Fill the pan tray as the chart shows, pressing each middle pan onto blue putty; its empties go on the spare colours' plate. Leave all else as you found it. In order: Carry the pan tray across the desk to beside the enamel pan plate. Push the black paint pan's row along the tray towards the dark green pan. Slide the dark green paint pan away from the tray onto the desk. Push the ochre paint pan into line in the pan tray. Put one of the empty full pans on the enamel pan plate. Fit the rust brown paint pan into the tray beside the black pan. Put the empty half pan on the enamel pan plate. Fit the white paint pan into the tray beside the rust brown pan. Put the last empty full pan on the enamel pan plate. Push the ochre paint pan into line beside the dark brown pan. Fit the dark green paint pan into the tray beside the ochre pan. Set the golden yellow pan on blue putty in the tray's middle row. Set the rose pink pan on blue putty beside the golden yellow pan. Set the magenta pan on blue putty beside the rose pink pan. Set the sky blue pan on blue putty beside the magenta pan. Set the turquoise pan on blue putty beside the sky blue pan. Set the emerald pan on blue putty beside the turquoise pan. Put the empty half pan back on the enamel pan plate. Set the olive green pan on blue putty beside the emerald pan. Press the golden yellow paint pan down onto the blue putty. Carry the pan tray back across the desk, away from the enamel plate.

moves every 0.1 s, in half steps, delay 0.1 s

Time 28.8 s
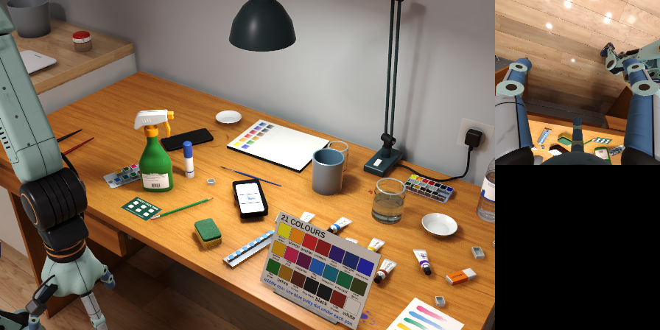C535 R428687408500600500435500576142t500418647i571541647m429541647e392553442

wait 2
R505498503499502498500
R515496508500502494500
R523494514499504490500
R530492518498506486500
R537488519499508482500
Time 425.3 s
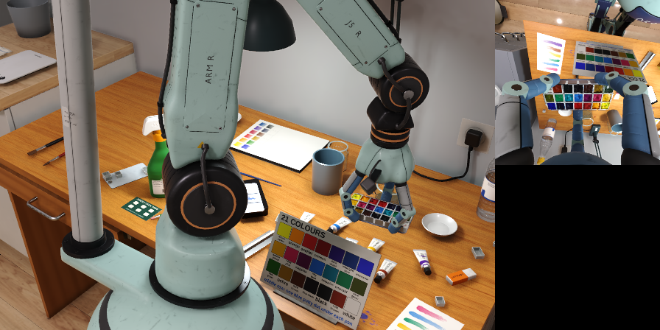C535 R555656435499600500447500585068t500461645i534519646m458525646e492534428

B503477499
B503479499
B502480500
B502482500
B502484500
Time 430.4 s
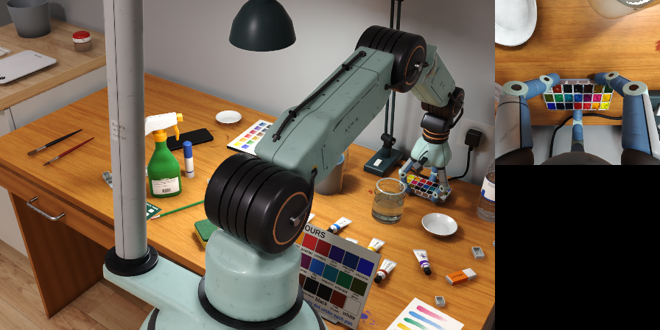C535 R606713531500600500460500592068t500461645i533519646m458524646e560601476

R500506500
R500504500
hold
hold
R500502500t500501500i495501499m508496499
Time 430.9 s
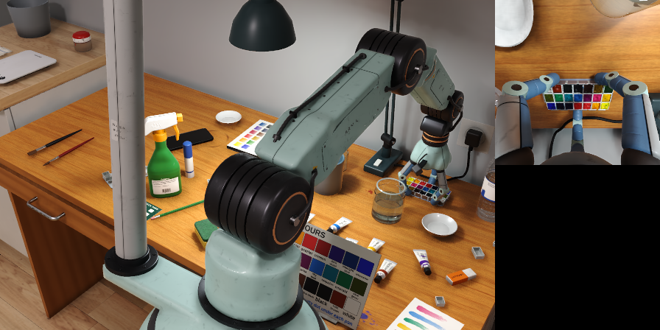C535 R606714531500600501460500592068t500461645i533518646m458524646e560603476

Rt500499500i500499500m501500500
Rt500498500i502501500m498501500
Rt500496500i504502500m497502500
Rt500488500i513509500m492505500
Rt500482500i517512500m488507500
Rt500487501i518512500m487507500
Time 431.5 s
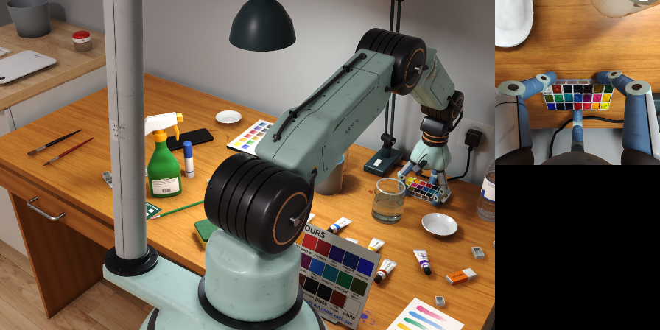C535 R607714531500600501460499592082t500453646i540522646m453528646e560603476

Rt500494501i514509499m492504500
Ri509506499m499500500
Rt500501500i504503499m505497500
Ri496498501
Ri494496501m505497500
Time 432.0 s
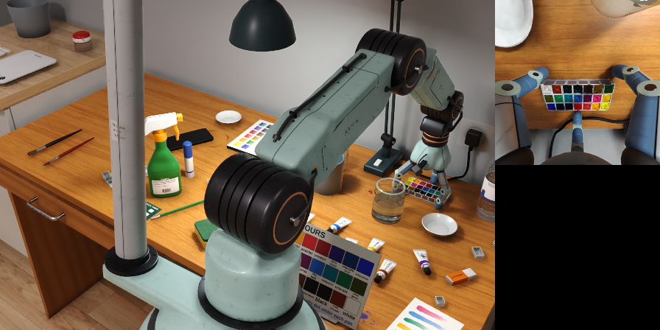C535 R606714531500600501460500592107t500443647i556533645m445531646e560603476

Ri493496501m505497500
Ri496497501m504498501
R500500500t500504501i491495501m509495501
Rt500509500i486492500m514492500
Rt500510500i486492500m514492500
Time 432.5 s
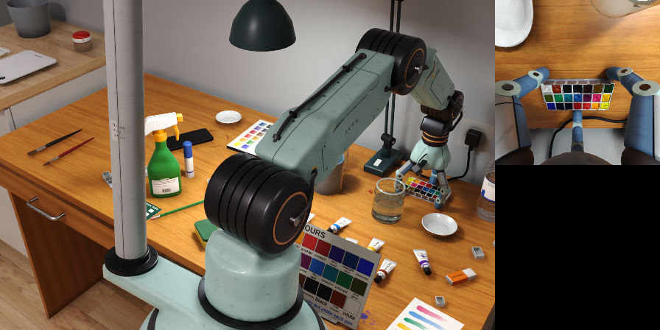C535 R606714531500600501460499592094t500446647i548528647m452527647e560602476

Rt500497500i503502500m497502500
Rt500492500i509505500m491505500
Rt500491500i511506500m490506500
Rt500497499i508505499m492505499
Ri506503499
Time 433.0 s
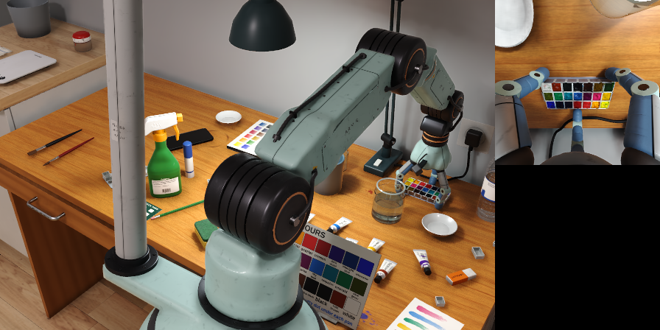C535 R606714531500600501460499592096t500444647i549528647m451528647e560602476

R500498500t500501500i503502499
R500494500i499499500
R500488500i497498500m502499500
R500478500m503498500
R500462500i497499501
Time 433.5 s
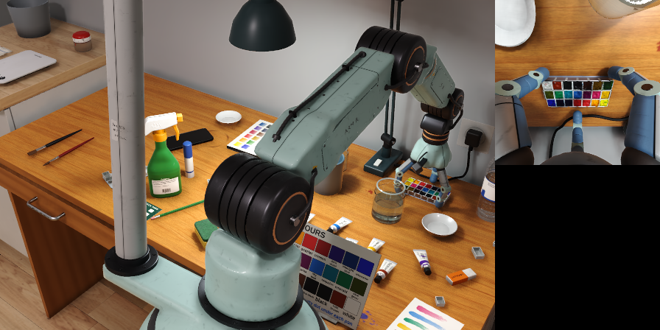C535 R606712531500600500460500592100t500444647i551529646m448530646e560601476

R498448496m502499501
R496430494
R492414490
R490406482
R486406470
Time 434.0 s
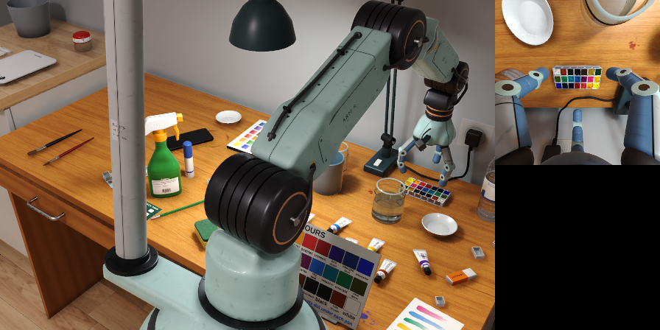C535 R605694529500600501460499592096t500444647i549528647m451529647e557589472

R479410456
R473420440
R471434428
R467446418498500502500
R467458418
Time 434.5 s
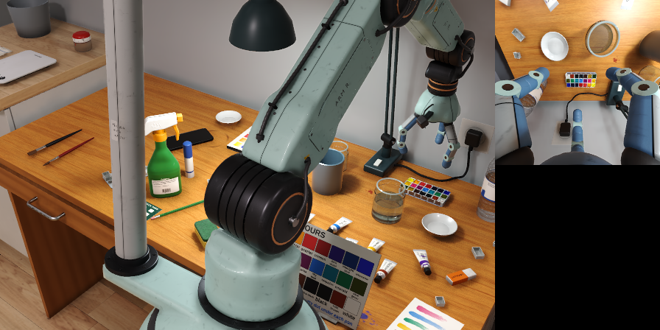C535 R599672514501600501460499591096t500444647i548528647m451528647e549566460

R471468426
R475476438
R481484454
R490490472
R496496490
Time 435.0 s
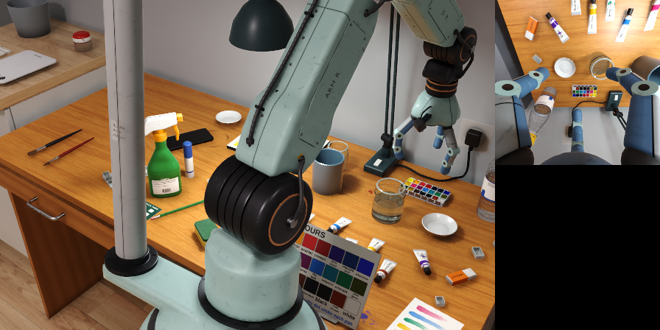C535 R592665497500600501460499592096t500444647i548528647m451528647e541552448

hold
hold
hold
hold
hold
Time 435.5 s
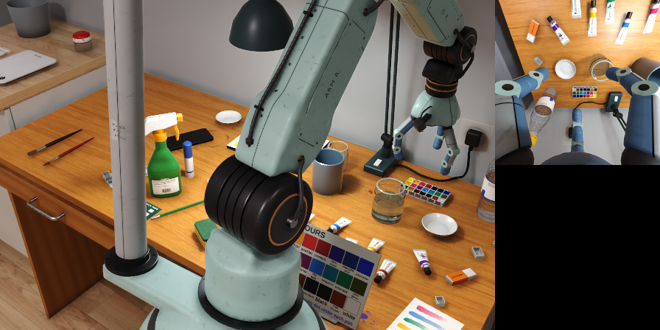C535 R592665496500600500460500592096t500444647i548528647m451528647e541551447

hold
hold
hold
hold
hold
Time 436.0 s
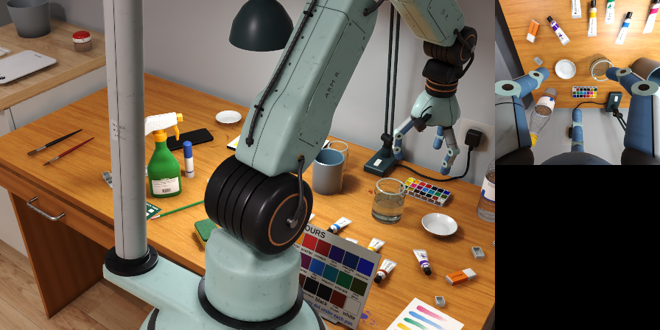C535 R592665496500600500460500592096t500444647i548528647m451528647e541551447

done
